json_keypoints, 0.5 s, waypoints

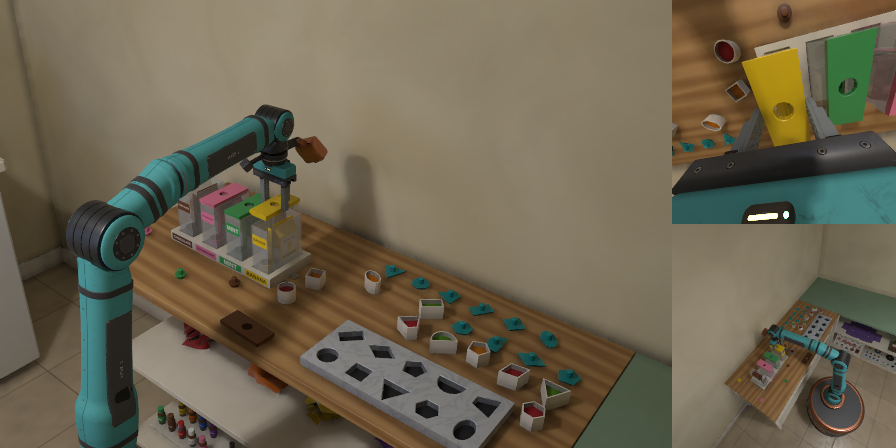R 624 282 210, 0 0 -100, -36 93 0, 57. Base. Camera -104 -1220 1103, 45 74 -50, 86 -51 2
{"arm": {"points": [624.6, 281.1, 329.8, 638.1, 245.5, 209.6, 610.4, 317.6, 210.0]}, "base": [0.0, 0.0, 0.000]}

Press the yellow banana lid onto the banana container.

{"arm": {"points": [626.4, 279.7, 312.1, 638.2, 248.4, 192.0, 614.6, 311.5, 192.1]}, "base": [0.1, 0.0, 0.000]}
